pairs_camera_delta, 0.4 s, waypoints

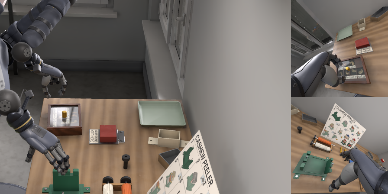R -289 193 1426, -6 86 51, 97 17 -17, 96, tips 15 -12 123, 21 106 124, 4 106 125, -13 107 122, -28 104 102. L -355 -13 1891, -2 86 51, -86 24 -45, 34, tips 15 -23 124, 24 -71 125, 6 -72 125, -10 -40 66, -22 -39 60. Base. Camera 1121, 6 -86 -51

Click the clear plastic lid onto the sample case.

R: position x=+1 y=+0 z=+1 | L: position x=-5 y=-8 z=-9 rotation rx=+0.0 ry=-0.1 rz=+0.3 grip=+1 thumb thumb_x=+0 thumb_y=+0 thumb_z=+0 index index_x=+0 index_y=-1 index_z=+0 middle middle_x=+0 middle_y=-1 middle_z=+0 ring ring_x=+0 ring_y=+0 ring_z=+0 little little_x=+1 little_y=-1 little_z=+0 | base forward=+0 left=+0 turn_left=+0.0
